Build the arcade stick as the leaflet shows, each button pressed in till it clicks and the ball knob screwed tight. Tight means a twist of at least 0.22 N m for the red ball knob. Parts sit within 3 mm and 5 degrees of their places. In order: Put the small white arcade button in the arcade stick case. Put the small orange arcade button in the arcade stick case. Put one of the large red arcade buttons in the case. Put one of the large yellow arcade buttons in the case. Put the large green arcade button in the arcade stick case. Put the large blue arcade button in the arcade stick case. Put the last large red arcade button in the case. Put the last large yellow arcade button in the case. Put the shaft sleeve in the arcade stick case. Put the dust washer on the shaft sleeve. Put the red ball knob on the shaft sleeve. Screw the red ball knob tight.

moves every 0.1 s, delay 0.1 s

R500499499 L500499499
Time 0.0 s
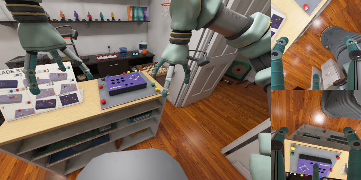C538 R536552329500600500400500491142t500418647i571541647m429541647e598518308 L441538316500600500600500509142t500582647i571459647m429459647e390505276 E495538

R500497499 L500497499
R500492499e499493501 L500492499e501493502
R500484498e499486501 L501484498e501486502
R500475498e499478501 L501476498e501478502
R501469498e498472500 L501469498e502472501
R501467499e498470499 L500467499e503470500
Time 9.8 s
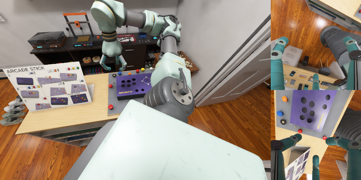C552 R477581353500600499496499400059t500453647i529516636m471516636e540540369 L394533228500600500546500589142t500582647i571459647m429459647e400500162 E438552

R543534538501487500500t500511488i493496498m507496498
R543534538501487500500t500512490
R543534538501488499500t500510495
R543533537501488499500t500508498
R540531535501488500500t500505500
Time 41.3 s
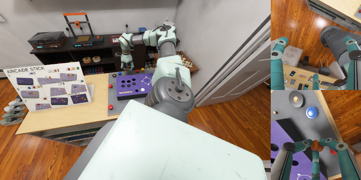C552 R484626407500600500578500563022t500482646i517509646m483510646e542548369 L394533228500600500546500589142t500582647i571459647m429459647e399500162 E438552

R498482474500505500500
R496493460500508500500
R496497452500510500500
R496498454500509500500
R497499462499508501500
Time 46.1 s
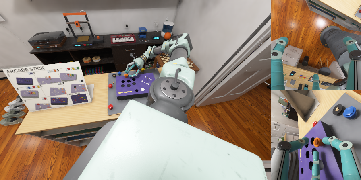C552 R487623390425550456543586525040t500472647i524514647m476514646e560555363 L393533228500600500546500589142t500582647i571459647m429459647e399500162 E438552

R501489499507500488500
R496490496510500483500
R494491496512500481500
R494491496512500481500
R494491496512500481500
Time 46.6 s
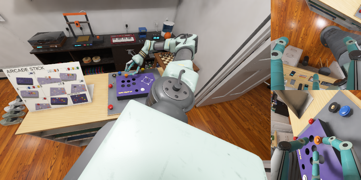C552 R488620390437568462559573534040t500472647i524514647m476514646e565554360 L393533228500600500546500589142t500582647i571459647m429459647e399500162 E438552

R494491496512500481500
R493491495512500481500
R493492495512500481500
R493492495511500481500
R494492495511501481500
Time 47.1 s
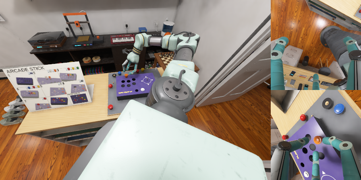C552 R486617389459588476576547545040t500472647i524514647m476514646e565553360 L393533228500600500546500589142t500582647i571459647m429459647e399500162 E438552

R494492495511501481500
R493493495512500481500
R493493495512500481500
R493493495512500480500
R493493495511500481500
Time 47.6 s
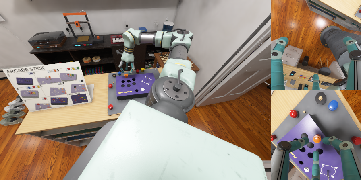C552 R484615388485599491585517550040t500472647i524514647m476514646e558551364 L393533228500600500546500589142t500582647i571459647m429459647e399500162 E438552

R495494496508500487500
hold
hold
hold
hold
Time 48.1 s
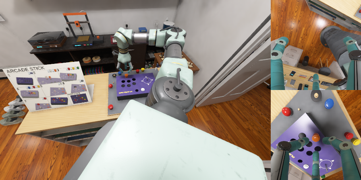C552 R483614388500600500586500550040t500472647i524514647m476514646e551550367 L394533228500600500546500589142t500582647i571459647m429459647e400500162 E438552

hold
Rt500498501i502502501m497502501
Rt500485504i513508504m486508504
Rt500468504i530518504m470517504
Rt500459500i539523500m462522500
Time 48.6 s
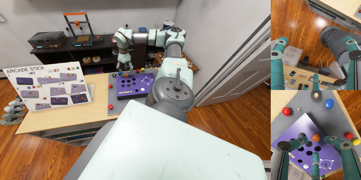C552 R483614388500600500586500551058t500462650i532519650m468519649e551550367 L394533228500600500546500589142t500582647i571459647m429459647e400500162 E438552

Rt500465496i533519496m467519496
Rt500478496
Rt500488497
hold
hold
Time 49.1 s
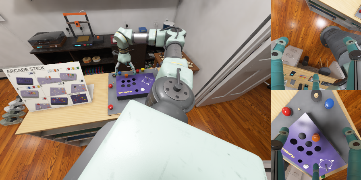C552 R483614388500600500586500551142t500418647i570540647m430540647e550550367 L394533228500600500546500589142t500582647i571459647m429459647e400500162 E438552

Rt500501500
R501501499500502500500t500512500i494496500m508496500
R501505499500506499500t500513500i490494500m511494500
R500508499500510499500t500511500i491495500m510494500
R500509498500511500500t500507499i492495499m509494499
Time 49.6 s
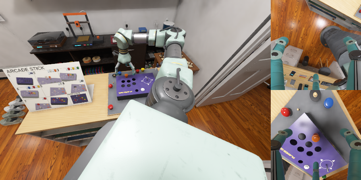C552 R483615388500600500587500548130t500428647i564537647m437537647e550550367 L394533228500600500546500589142t500582647i571459647m429459647e400500162 E438552

R500507498501509500500t500506500i491495499m510494500
R501504498501506500500t500505500i491495500m510494500
Rt500506500i490494500m511494500
Rt500507500i490494500m511494500
R500498499t500508500i490494500m511494499
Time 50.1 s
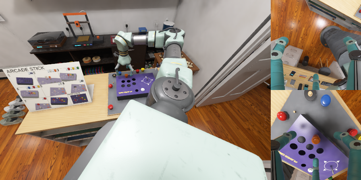C552 R483618387501600500593499538097t500439647i549528647m454527647e550551367 L394533228500600500546500589142t500582647i571459647m429459647e400500162 E438552

Rt500508500i490494498m511494495
Rt500508500i490494494m510494491
Rt500508500i490494490m511493488
Rt500510498i489494488m510494491
Rt500512493i490494492m509495495
